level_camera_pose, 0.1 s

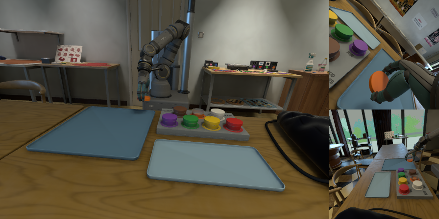R -84 201 671, 0 100 -5, -17 -5 -98, 54, tips 13 6 105, 20 73 106, 5 73 105. Base. Camera 299, 2 36 93, 100 -4 0
R479550418500600495483495402054t500500500i500500500m500500500 B500500500

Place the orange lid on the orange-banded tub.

R498550416501600494501494400039t500508500i500496500m500495500
